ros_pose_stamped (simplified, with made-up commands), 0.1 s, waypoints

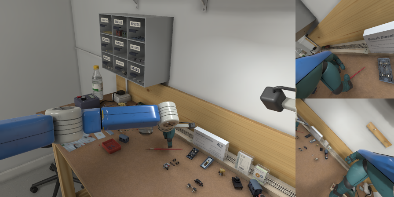R 558 -251 319, 0 0 -100, 100 0 0, 96, tips 15 -12 123, 21 106 124, 4 106 125. L 778 218 29, 7 -5 -100, -66 -75 -1, 10, tips 17 -29 106, 18 -64 108, 6 -44 74. Base. Camera 202 -239 557, 64 65 -41, 72 -69 2
right_pose: {position: {x: 0.5580, y: -0.2513, z: 0.3194}, orientation: {x: -0.707, y: -0.707, z: 0.001, w: 0.001}}
right_gripper: {position: 0.0960}
right_thumb: {thumb_x: 0.0150, thumb_y: -0.0120, thumb_z: 0.1231}
right_index: {index_x: 0.0212, index_y: 0.1056, index_z: 0.1243}
right_middle: {middle_x: 0.0040, middle_y: 0.1063, middle_z: 0.1253}
left_pose: {position: {x: 0.7780, y: 0.2182, z: 0.0288}, orientation: {x: 0.935, y: -0.351, z: 0.042, w: 0.013}}
left_gripper: {position: 0.0099}
left_thumb: {thumb_x: 0.0174, thumb_y: -0.0290, thumb_z: 0.1062}
left_index: {index_x: 0.0179, index_y: -0.0644, index_z: 0.1078}
left_middle: {middle_x: 0.0060, middle_y: -0.0435, middle_z: 0.0741}
base: {forward: 0.0000, left: 0.0000, turn_left: 0.000}

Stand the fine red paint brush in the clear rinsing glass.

right_pose: {position: {x: 0.5587, y: -0.2503, z: 0.3191}, orientation: {x: -0.707, y: -0.707, z: 0.000, w: 0.000}}
left_pose: {position: {x: 0.7766, y: 0.2163, z: 0.0122}, orientation: {x: 0.934, y: -0.355, z: 0.043, w: 0.015}}
left_gripper: {position: 0.0103}
left_thumb: {thumb_x: 0.0170, thumb_y: -0.0293, thumb_z: 0.1054}
left_index: {index_x: 0.0172, index_y: -0.0650, index_z: 0.1072}
left_middle: {middle_x: 0.0059, middle_y: -0.0437, middle_z: 0.0734}
base: {forward: -0.0001, left: 0.0001, turn_left: 0.000}
